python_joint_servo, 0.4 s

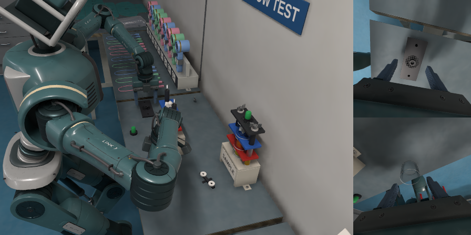R joints 88 57 -101 129 -81 82 -95, 279 -183 78, -30 8 -95, -26 -97 0, 74. L joints 104 62 -125 125 -99 71 -28, 353 269 45, 0 5 -100, 100 -2 0, 74. Torso joints 324. Base. Camera 159 -887 790, 23 78 -58, 96 -27 3
right.servo_j([1.528, 0.987, -1.761, 2.249, -1.413, 1.426, -1.653])
right.gripper.move(0.074)
left.servo_j([1.820, 1.082, -2.179, 2.185, -1.728, 1.234, -0.491])
left.gripper.move(0.074)
torso.move(0.324)
base.move(0.000, 0.000, 0.000)

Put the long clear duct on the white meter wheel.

right.servo_j([1.493, 0.970, -1.815, 2.218, -1.473, 1.372, -1.669])
left.servo_j([1.815, 1.080, -2.181, 2.183, -1.734, 1.229, -0.489])
torso.move(0.326)
